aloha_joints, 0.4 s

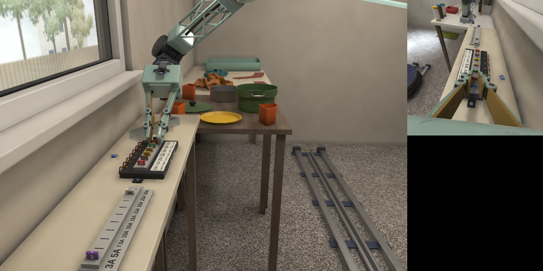R joints 29 72 53 43 86 -134, 947 -241 54, 1 77 -63, 100 -2 0, 18. Torso joints 154. Camera 734 696 376, 7 -94 -33, -100 -7 -1
[0.504, 1.256, 0.926, 0.756, 1.505, -2.331, 0.10, 0.154]

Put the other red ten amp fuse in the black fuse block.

[0.503, 1.250, 0.936, 0.752, 1.495, -2.334, 0.16, 0.154]
